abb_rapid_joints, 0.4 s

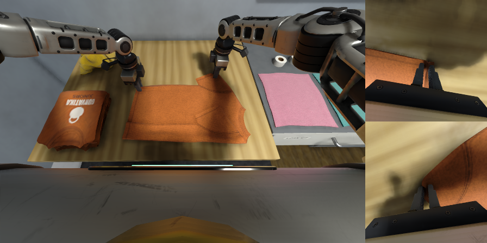R joints 81 13 -111 41 102 -68 -59, 586 -161 865, 0 1 -100, -100 6 0, 12. L joints 87 32 -117 77 94 -62 -48, 506 199 864, 0 0 -100, 100 -5 0, 13. Torso joints 478. Base. Head 0 64. Camera 101 0 1329, 44 0 -90, 0 -100 0
T_ROB_R: MoveAbsJ [80.8,12.8,-111.3,41.1,102.1,-67.6,-59.1], vmax, fine, tool0;
T_ROB_R: g_MoveTo 12.5;
T_ROB_L: MoveAbsJ [86.8,31.9,-116.8,77.0,93.9,-61.7,-48.2], vmax, fine, tool0;
T_ROB_L: g_MoveTo 13.0;
Set_torso [477.6];
Set_base [0.0,0.0,0.0];
Set_head [-0.1,64.1];

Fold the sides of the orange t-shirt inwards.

T_ROB_R: MoveAbsJ [80.9,13.4,-111.7,43.1,101.5,-67.4,-57.7], vmax, fine, tool0;
T_ROB_R: g_MoveTo 6.2;
T_ROB_L: MoveAbsJ [86.5,32.2,-116.9,77.5,93.7,-61.5,-48.0], vmax, fine, tool0;
T_ROB_L: g_MoveTo 5.5;
